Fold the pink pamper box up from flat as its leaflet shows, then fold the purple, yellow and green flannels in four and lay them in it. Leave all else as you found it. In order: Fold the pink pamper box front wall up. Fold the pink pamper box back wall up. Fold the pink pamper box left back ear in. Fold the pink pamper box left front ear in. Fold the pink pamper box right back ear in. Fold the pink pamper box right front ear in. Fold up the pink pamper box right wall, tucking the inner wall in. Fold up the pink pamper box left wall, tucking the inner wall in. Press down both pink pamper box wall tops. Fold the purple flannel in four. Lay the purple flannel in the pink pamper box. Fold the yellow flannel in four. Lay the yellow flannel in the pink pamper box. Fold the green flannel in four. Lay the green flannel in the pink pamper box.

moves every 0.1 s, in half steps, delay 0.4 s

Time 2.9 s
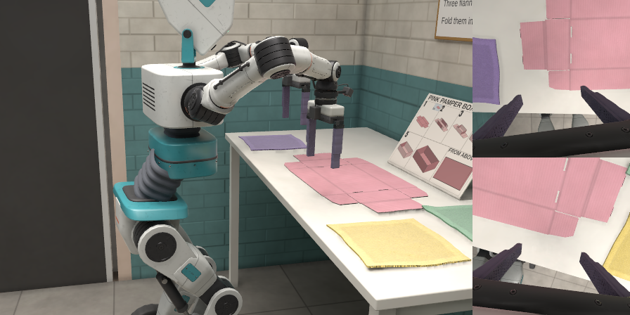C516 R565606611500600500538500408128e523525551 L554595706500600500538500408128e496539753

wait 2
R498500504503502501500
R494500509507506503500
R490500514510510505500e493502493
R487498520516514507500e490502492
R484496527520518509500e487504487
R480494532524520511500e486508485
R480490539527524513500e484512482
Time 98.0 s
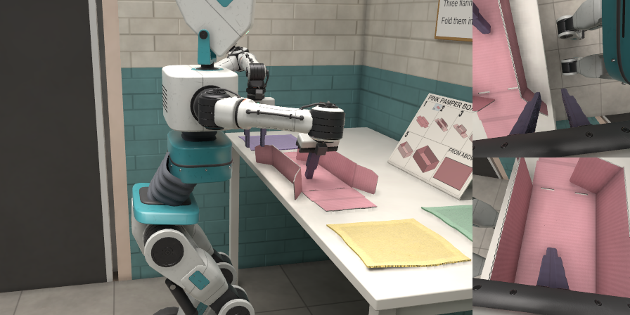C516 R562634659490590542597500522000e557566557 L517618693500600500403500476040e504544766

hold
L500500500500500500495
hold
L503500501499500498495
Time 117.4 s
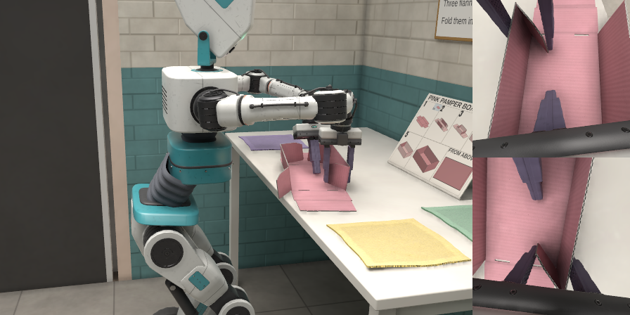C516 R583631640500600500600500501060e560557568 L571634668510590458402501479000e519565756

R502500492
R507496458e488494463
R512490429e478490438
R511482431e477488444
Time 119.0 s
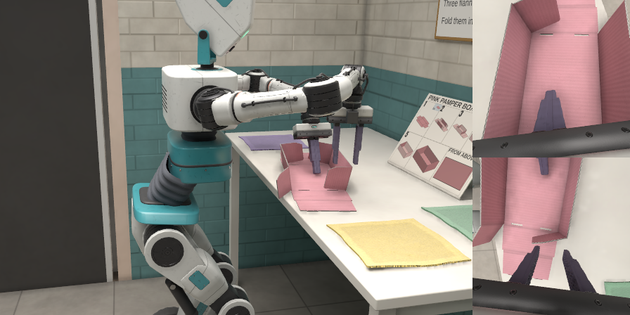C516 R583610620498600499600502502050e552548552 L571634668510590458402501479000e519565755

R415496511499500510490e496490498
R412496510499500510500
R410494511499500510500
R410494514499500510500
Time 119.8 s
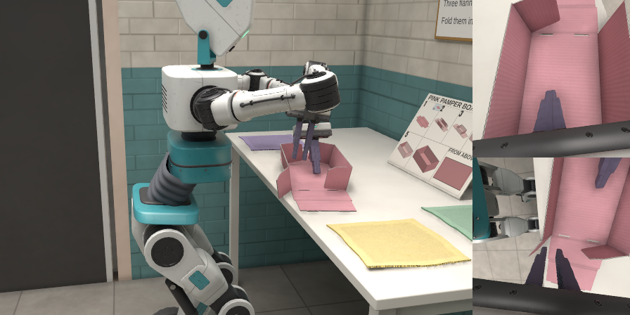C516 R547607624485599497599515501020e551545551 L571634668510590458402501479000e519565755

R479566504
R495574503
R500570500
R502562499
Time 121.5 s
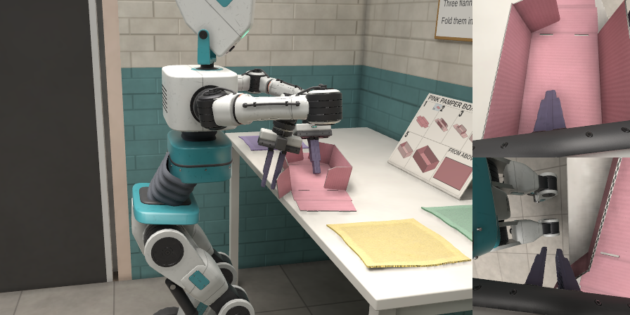C516 R526631622478597496597522501020e553555552 L571634668510590458402501479000e519565755

R536500513501500487513
R531500523503500486500
R529500531503500486500e517488527
R527502542501500487500
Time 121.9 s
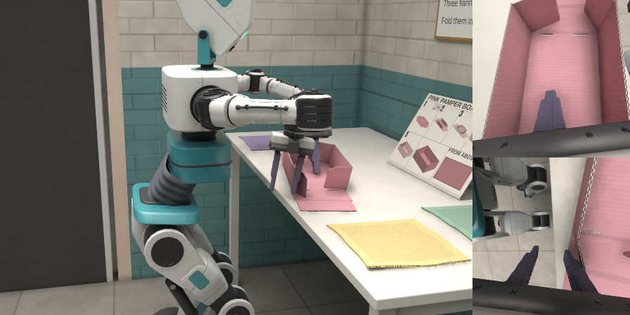C516 R539631613486599498599514501062e546556541 L571634668510590458402501479000e519565755

R525502548501500490500
R519500545
R510500546502500499494
R509500563
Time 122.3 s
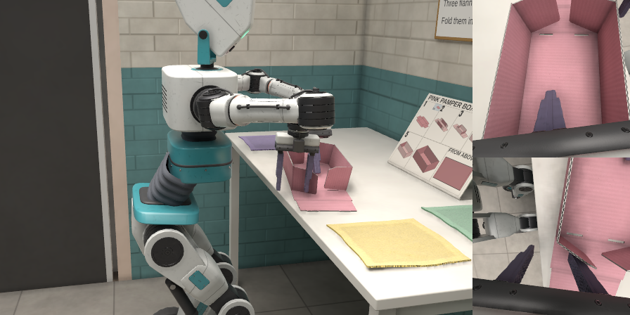C516 R545631618495600499600505501075e548554544 L571634668510590458402501479000e519565755

R512500575500500500500
R510502553
R504502521500500500494
R502500503502500499494
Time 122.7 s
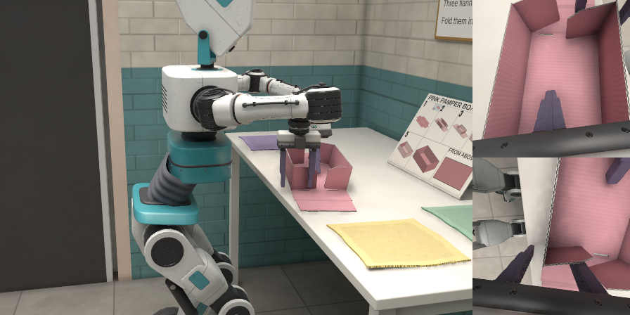C516 R548631628500600500600500501075e554553554 L571634668510590458402501479000e519565755

R500500500502500499494
R500500500500500500494
R500502500501500502494
R502502499501500502494
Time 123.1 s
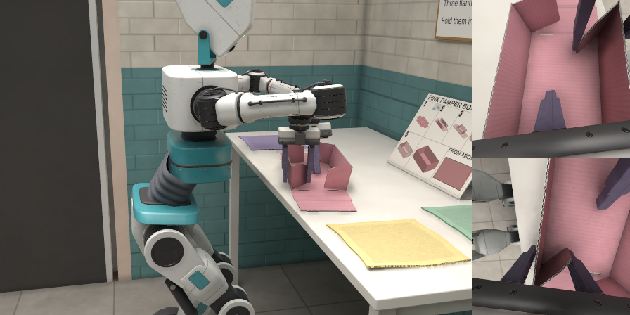C516 R550631639500600499600500501066e559553566 L571634668510590458402501479000e519565755

R502502499500500500494
R503500501500500500495
R501500502
R500500500500500500529e499494503
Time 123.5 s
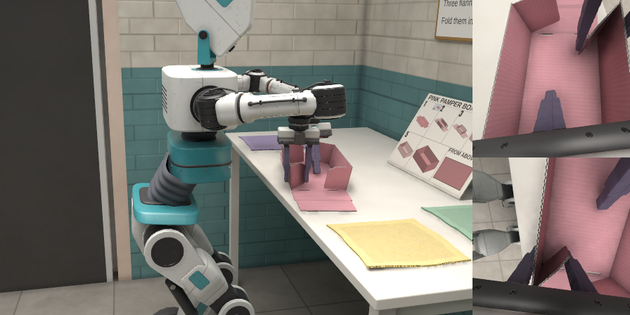C516 R550631639500600500600500501054e559553565 L571634668510590458402501479000e519565755

R501500497e498492501
R500500486
R494496452
R490488428
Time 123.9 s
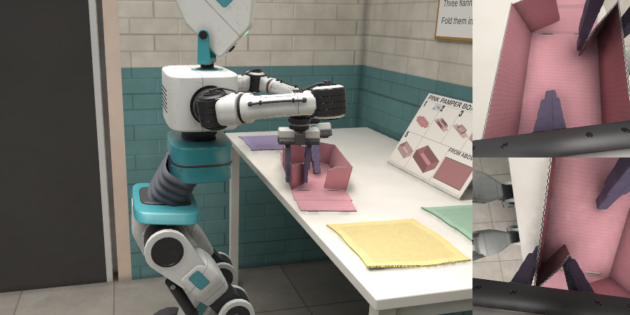C516 R550631639500600500600500501047e559553565 L571634668510590458402501479000e519565755

R492478434
R492468450
R484456456499498506500
R482444460498500508495
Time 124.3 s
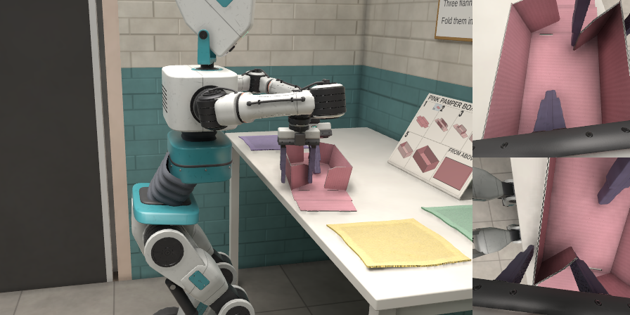C516 R549630632500600500600500501076e555552556 L571634668510590458402501479000e519565755

R490428476e478466483
R500428493497504502500
R510458494498516501500
R515490486498530501507
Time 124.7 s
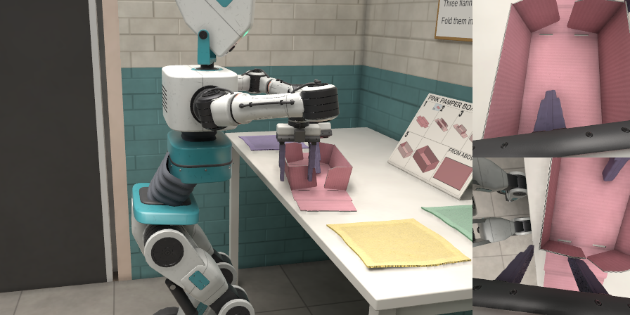C516 R546622621498600500600502501076e548550544 L571634668510590458402501479000e519565755

R519502481500536500500
R521502480500534500512
R522502479498534501500
R522502479498534501504
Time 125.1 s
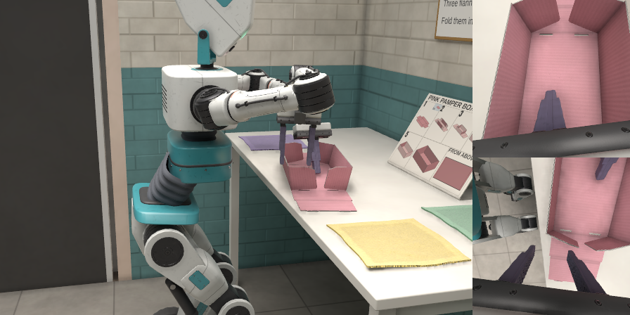C516 R546610618497600500600503496071e546545543 L571634668510590458402501479000e519565755

R523502476500534500500
R525502475499536498504
R526500474499534498500
R526500474500534500503e482500483
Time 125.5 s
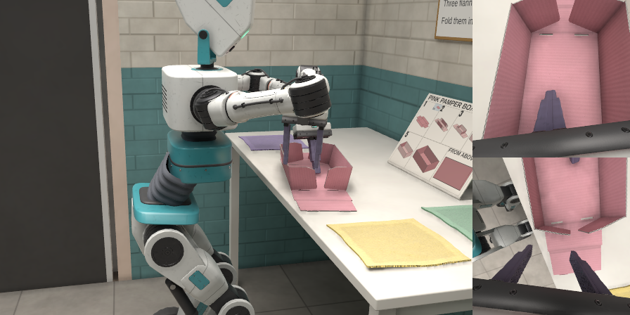C516 R550610614497600500595503469083e543546539 L571634668510590458402501479000e519565755

R528502473500534500500
R528504473499534498500
R527506471499534498500
R525508472500534500500
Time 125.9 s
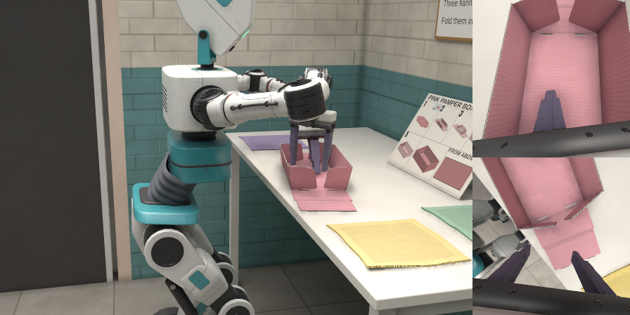C516 R555610608497600501583503445091e539548535 L571634668510590458402501479000e519565755

R526512474500534500500
R524518478497534499503
R519526481497534499500
R515530486500534500500
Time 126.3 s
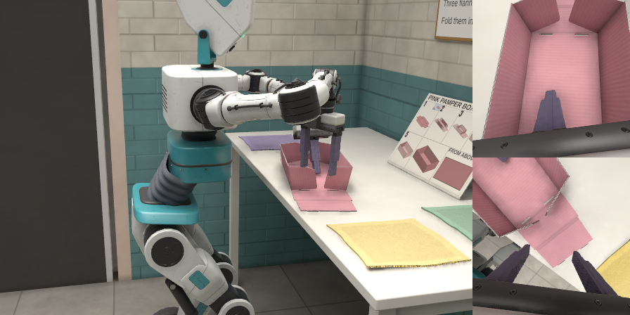C516 R562611601498600502563503423094e535550530 L571634668510590458402501479000e519565755

R509532492500534500500
R507534496499534498500
R502534499499534498500
R500532500500534500500e499504498
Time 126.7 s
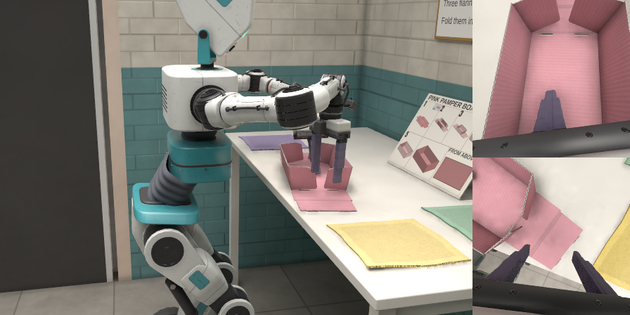C516 R566615597498600501544502410094e534552529 L571634668510590458402501479000e519565755

R503530501500530500500e499500498
R503526501502522499500
R501524502
R500520500500502500500
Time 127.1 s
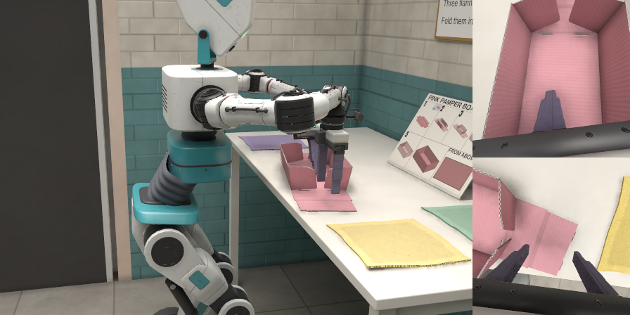C516 R567622596499600501518501402097e533554528 L571634668510590458402501479000e519565755

hold
hold
R502512499500500500496
R502522496500500500492
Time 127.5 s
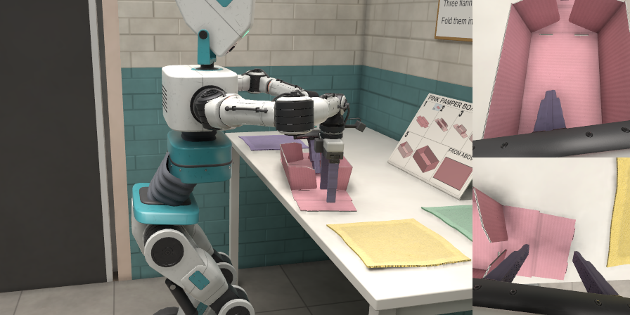C516 R567628596500600502502502400097e533555528 L571634668510590458402501479000e519565755

R501524494
R501522497500500500489
R501524497
R500522496
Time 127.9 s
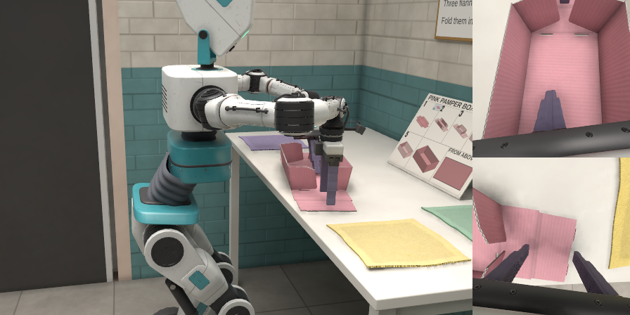C516 R567630596500600502501502400097e533556528 L571634668510590458402501479000e519565755

R502514496
hold
R501514497498500501500
hold
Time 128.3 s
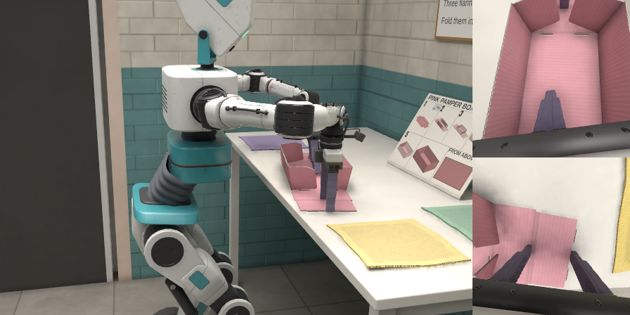C516 R567635595500600502501502400086e533558527 L571634668510590458402501479000e519565755

R501514497498500501497
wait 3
R502514496498500501497
hold
R501514497498500501497
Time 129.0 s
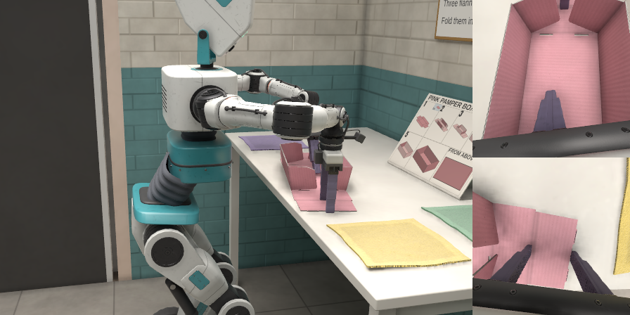C516 R567635595500600503501503400086e533558527 L571634668510590458402501479000e519565755

R501514497498500501497
hold
R501514497498500501497
hold
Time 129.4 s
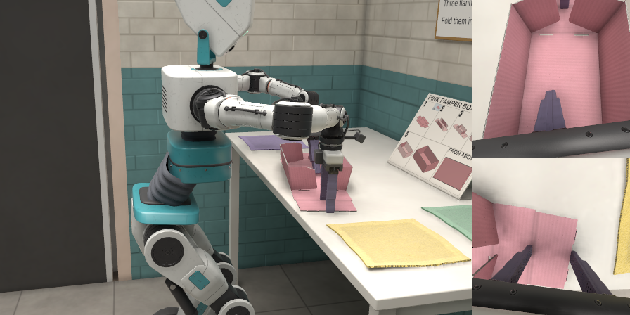C516 R567635595500600503501503400083e532558527 L571634668510590458402501479000e519565755

hold
R502514499498500501497
hold
hold
hold
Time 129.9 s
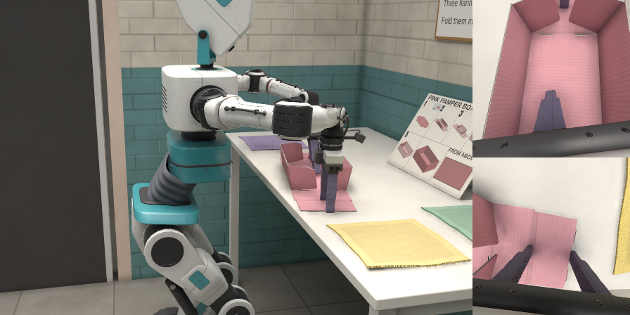C516 R567635595500600503501503400081e532558527 L571634668510590458402501479000e519565755

hold
R502514499498500501497
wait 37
R502510499490500499500
R503506501481500500500
R501502502472500501500
R501498502468500501497
R502498503463500502500e563474569
R500496504462500500500
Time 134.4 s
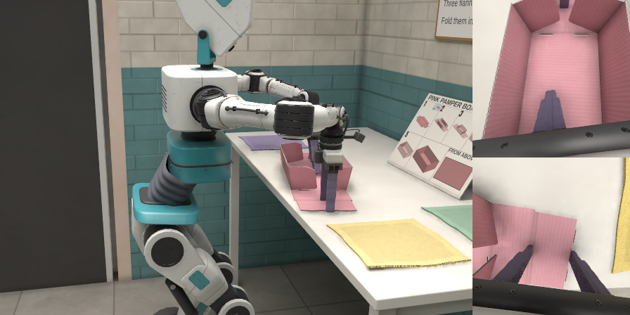C516 R567635595500600497501497400080e535557530 L571634668510590458402501479000e519565755

R500496504462500500500
R501496506461500501497
R501498506461500501500
R501498506465500501497e539484591
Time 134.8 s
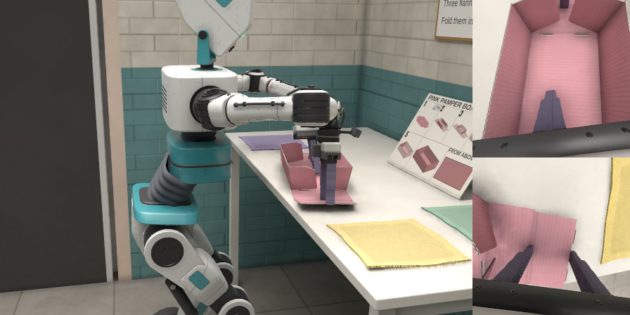C516 R567632595500597476501476403080e544553539 L571634668510590458402501479000e519565755

R500504504478500499500
R501510502491498501497
hold
R500512500500500500497
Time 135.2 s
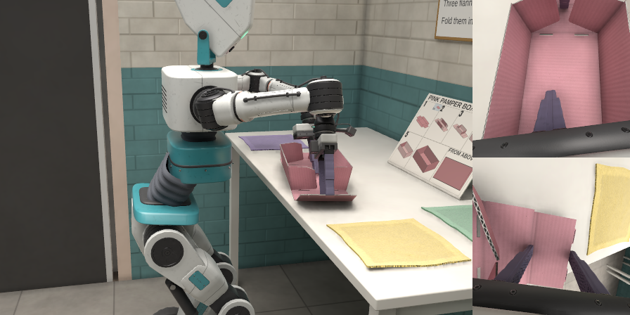C516 R567629596500586450501450414079e555549557 L571634668510590458402501479000e519565755

hold
R501512502500500500497
R501512502503500501500
R501518502515500502500
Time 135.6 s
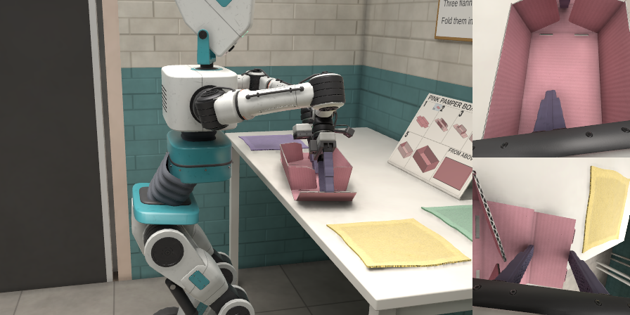C516 R567628596501583444501444417076e557547564 L571634668510590458402501479000e519565755

R502522499529500501500
R501526497536500501500
R502526499536500501520
R501516502529500501500
